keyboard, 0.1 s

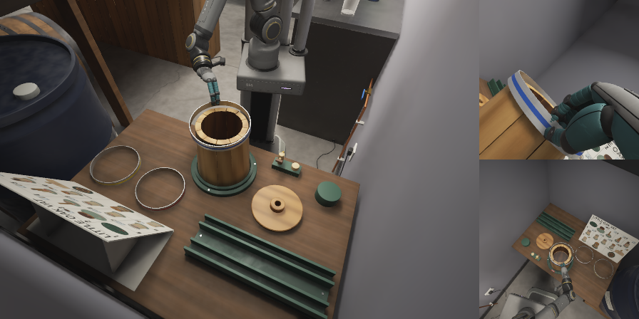R -72 536 668, 17 82 -55, 20 -58 -79, 1, tips 14 35 103, 20 50 105, 5 48 105. Base. Camera 1557, 1 78 63, 100 -2 0

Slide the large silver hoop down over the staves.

> x1 thumb -1 -6 2 index 1 3 1 middle 0 4 2
